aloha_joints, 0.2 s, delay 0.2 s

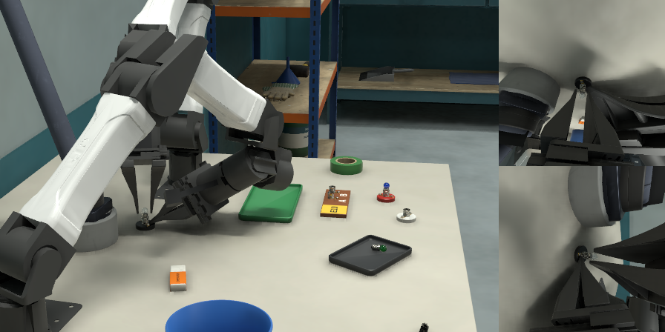R joints 66 50 76 75 36 -24, 88 73 15, -82 14 -55, -54 11 83, 0. L joints 90 -20 141 37 98 21, 69 76 34, 14 -37 -92, 92 39 -2, 19. Camera 569 -1094 517, -25 92 -31, 96 26 -1
[1.564, -0.343, 2.463, 0.642, 1.706, 0.372, 0.25, 1.150, 0.878, 1.324, 1.303, 0.634, -0.422, 0.00]

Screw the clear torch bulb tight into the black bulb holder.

[1.649, -0.195, 2.336, 0.883, 1.966, 1.304, 0.24, 1.150, 0.878, 1.324, 1.303, 0.634, -0.422, 0.00]
